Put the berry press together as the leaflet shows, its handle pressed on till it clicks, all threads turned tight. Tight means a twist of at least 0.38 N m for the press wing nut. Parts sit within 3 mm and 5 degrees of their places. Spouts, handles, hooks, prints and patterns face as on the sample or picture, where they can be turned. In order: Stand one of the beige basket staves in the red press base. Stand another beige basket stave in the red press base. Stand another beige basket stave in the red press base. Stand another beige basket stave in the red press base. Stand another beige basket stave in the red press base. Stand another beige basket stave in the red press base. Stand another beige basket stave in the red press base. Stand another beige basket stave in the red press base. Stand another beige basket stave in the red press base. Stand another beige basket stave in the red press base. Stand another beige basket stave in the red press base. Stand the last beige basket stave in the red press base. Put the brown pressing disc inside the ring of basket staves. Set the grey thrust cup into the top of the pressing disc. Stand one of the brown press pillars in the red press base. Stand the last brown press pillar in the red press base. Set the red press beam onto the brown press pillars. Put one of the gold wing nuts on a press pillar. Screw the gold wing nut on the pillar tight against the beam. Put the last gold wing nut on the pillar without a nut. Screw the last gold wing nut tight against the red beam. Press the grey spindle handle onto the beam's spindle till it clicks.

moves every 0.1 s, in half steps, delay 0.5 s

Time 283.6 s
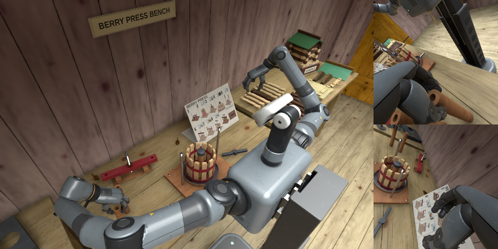C540 R591660514500600499400500495047t517515624i526579625m506578624r487540566e660666465 L429711366500600500406500467026t516478624i525435625m506435625r487460567e464636307

Li499509498r500500497
Lr500500497
hold
L500496500r500499497
L500478500
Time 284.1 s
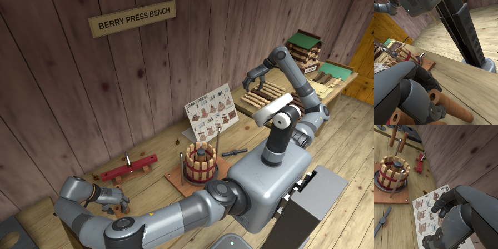C540 R591660514500600499400500495047t517515624i526579625m506578624r487540566e660666465 L429711366500600500406500467023t517475623i525435624m506435624r487460563e464636307

L500454500500496498500
L503422503501488496500r500499498
L509396506499480494500
L516380512500476492500
L522378519502474490500
